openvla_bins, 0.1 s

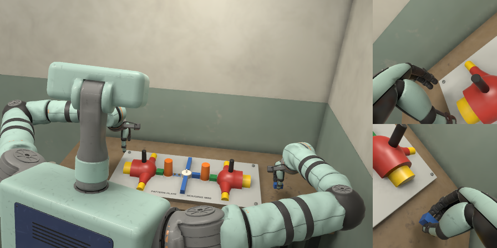R 311 205 1162, -4 89 46, 3 -46 89, 10, tips 12 29 105, 18 51 106, 3 52 105. L -218 71 1230, 1 87 49, 0 49 -87, 60, tips 12 -3 105, 18 -76 106, 4 -76 106. Base. Camera 760, 4 -89 -45

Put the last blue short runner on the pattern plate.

118 114 124 128 129 129 0 128 128 128 128 128 128 128 128 128 112 128 130 127 139 136 192 128 128 128 128 128 128 128 128 128 128 128 128
